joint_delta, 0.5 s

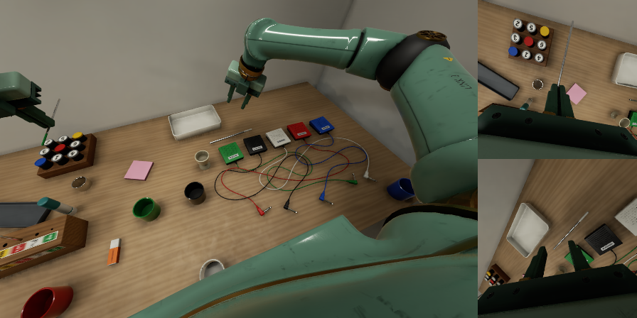R joints 101 43 -92 91 109 -81 108, 604 -199 970, 29 20 -94, -54 -77 -33, 42. L joints 86 40 -53 78 110 -128 75, 625 316 1032, 25 1 -97, 2 -100 -1, 2. Torso joints 286. Base. Camera 154 -27 1311, 53 -21 -82, -37 -93 0

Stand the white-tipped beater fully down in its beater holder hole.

R496456454406576492637500 L500500500500500500500498 B500500500
